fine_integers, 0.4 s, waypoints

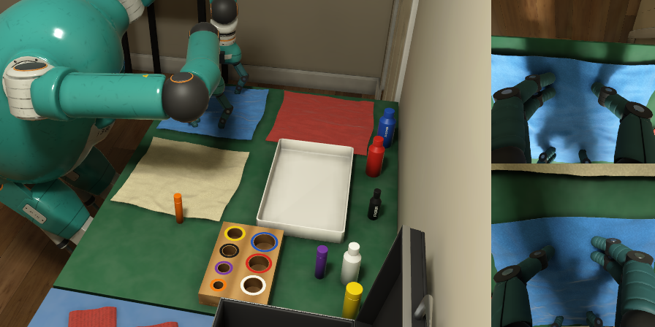R 383 54 17, 0 -2 -100, -100 0 0, 50, tips 0 -34 146, 12 32 146, -12 32 146. L 387 224 17, -1 0 -100, 100 0 -1, 50, tips 0 34 146, 12 -32 147, -12 -32 146. Base. Camera 738 -1136 847, -17 77 -62, 98 21 0
38279,5404,1709,22154,-22117,206,4972,0,-3441,14565,1152,3240,14641,-1151,3242,14625,38736,22445,1699,-22153,-22180,36,4965,0,3426,14552,1151,-3250,14650,-1152,-3248,14648,0,0,0

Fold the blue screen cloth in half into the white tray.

38313,5388,1450,22159,-22124,273,3931,0,-2832,14520,1152,2791,14690,-1152,2788,14630,38743,22446,1512,-22153,-22200,24,3922,0,2839,14506,1151,-2800,14650,-1151,-2798,14648,-8,2,1
